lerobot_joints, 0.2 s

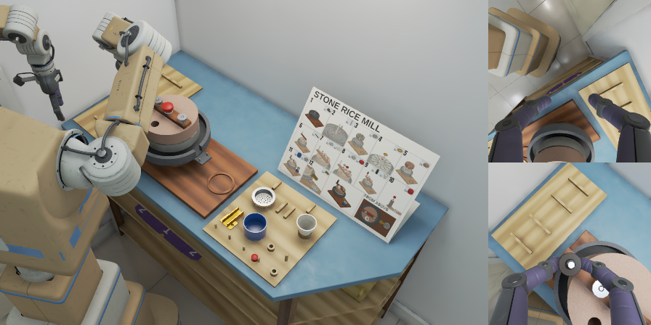R joints 106 0 -124 67 -52 6 -118, 567 -101 249, 40 6 -91, 17 -99 1, 21, tips 0 -19 146, 0 19 146. L joints 108 3 -111 85 -71 20 21, 405 89 253, 0 0 -100, 88 48 0, 50, tips 0 34 146, 0 -33 147. Torso joints 592. Base. Camera -493 -644 1229, 63 13 -77, 20 -98 0
{"right_j1.pos": 106.4, "right_j2.pos": 0.2, "right_j3.pos": -123.9, "right_j4.pos": 67.0, "right_j5.pos": -52.3, "right_j6.pos": 6.4, "right_j7.pos": -118.1, "right_grip.pos": 17, "right_thumb_x.pos": 0.0, "right_thumb_y.pos": -18.8, "right_thumb_z.pos": 145.7, "right_index_x.pos": 0.0, "right_index_y.pos": 18.9, "right_index_z.pos": 146.2, "left_j1.pos": 108.4, "left_j2.pos": 2.7, "left_j3.pos": -110.9, "left_j4.pos": 84.7, "left_j5.pos": -71.4, "left_j6.pos": 19.7, "left_j7.pos": 20.8, "left_grip.pos": 40, "left_thumb_x.pos": 0.0, "left_thumb_y.pos": 33.9, "left_thumb_z.pos": 146.2, "left_index_x.pos": 0.0, "left_index_y.pos": -33.2, "left_index_z.pos": 147.0, "t1.pos": 591.9, "forward.pos": 0.0, "left.pos": 0.0, "turn_left.pos": 0.0}

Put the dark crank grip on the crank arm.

{"right_j1.pos": 106.4, "right_j2.pos": 0.2, "right_j3.pos": -123.9, "right_j4.pos": 67.0, "right_j5.pos": -52.3, "right_j6.pos": 6.4, "right_j7.pos": -118.1, "right_grip.pos": 20, "right_thumb_x.pos": 0.0, "right_thumb_y.pos": -21.7, "right_thumb_z.pos": 145.7, "right_index_x.pos": 0.0, "right_index_y.pos": 22.0, "right_index_z.pos": 146.2, "left_j1.pos": 108.4, "left_j2.pos": 2.7, "left_j3.pos": -110.9, "left_j4.pos": 84.7, "left_j5.pos": -71.4, "left_j6.pos": 19.7, "left_j7.pos": 20.8, "left_grip.pos": 40, "left_thumb_x.pos": 0.0, "left_thumb_y.pos": 34.0, "left_thumb_z.pos": 146.2, "left_index_x.pos": 0.0, "left_index_y.pos": -33.0, "left_index_z.pos": 147.0, "t1.pos": 591.9, "forward.pos": 0.0, "left.pos": 0.0, "turn_left.pos": 0.0}
